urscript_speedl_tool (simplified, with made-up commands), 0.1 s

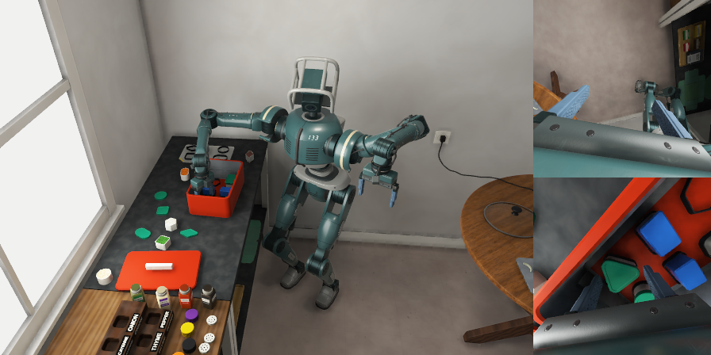R -327 1291 1658, 1 100 -1, 65 0 76, 72. L 374 983 1239, 0 100 0, -80 0 60, 110. Base. Camera 1351, -1 58 81, 100 2 0

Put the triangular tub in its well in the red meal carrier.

right: speedl(in_tool([-0.028, 0.012, -0.066, 0.00, 0.00, 0.00]), a=5)
right: rq_move(178)
left: speedl(in_tool([0.000, 0.000, 0.000, 0.00, 0.00, 0.00]), a=5)
left: rq_move(0)
set_base([0.000, 0.000, 0.00])
